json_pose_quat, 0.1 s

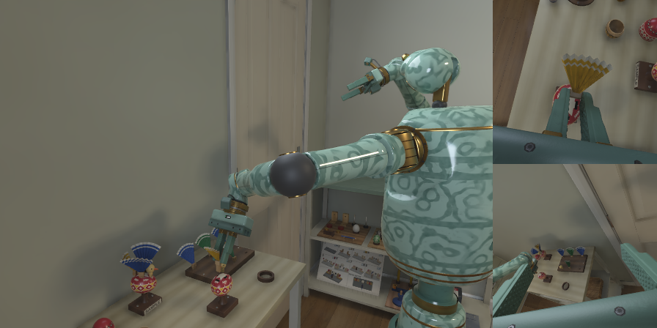R 420 -89 570, 52 75 -41, 67 -66 -34, 110. L 313 585 149, -19 52 -83, 94 33 0, 14. Base. Camera -371 1037 585, 76 -61 -22, -62 -78 -1
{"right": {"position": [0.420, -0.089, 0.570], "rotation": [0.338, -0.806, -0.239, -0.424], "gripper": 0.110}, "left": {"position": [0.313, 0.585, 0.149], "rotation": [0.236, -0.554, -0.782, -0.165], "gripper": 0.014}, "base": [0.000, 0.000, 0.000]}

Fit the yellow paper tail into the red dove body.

{"right": {"position": [0.421, -0.089, 0.570]}, "left": {"position": [0.309, 0.592, 0.143], "rotation": [0.242, -0.539, -0.789, -0.167], "gripper": 0.000}}
